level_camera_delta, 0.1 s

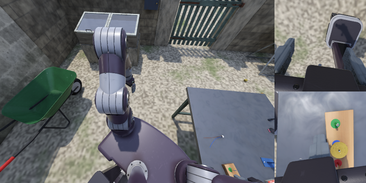R 603 779 -126, -7 95 31, 98 1 21, 0. L -70 616 427, 0 100 0, 80 0 -61, 94. Base. Camera 1722, 0 84 54, 100 0 0

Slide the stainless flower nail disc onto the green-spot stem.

R525489462500503500537 L500500500
